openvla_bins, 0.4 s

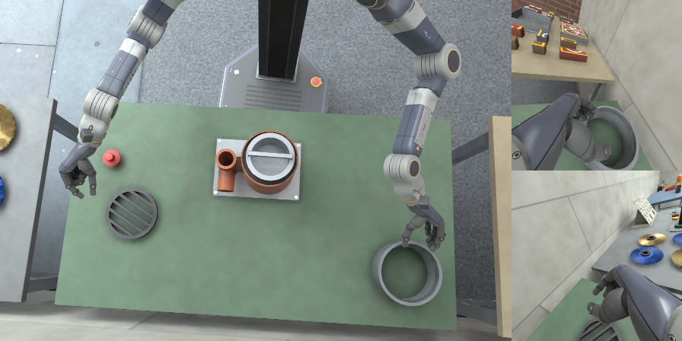R -446 57 1102, 21 89 41, -97 24 -4, 6, tips 15 31 125, 15 62 125, 6 44 75, -10 40 66, -22 39 60. L 438 198 1126, -17 89 42, -98 -12 -13, 62, tips 15 -8 124, 21 -85 126, 4 -85 125, -13 -86 122, -28 -88 109. Base. Camera 1308, -1 -19 -98

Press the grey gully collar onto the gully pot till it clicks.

128 128 128 128 128 128 17 128 128 128 128 128 128 128 128 128 128 128 128 128 128 128 173 158 138 124 107 87 164 128 128 128 128 128 128 128 128 128 128 128 128 128 128 128 128 128 128
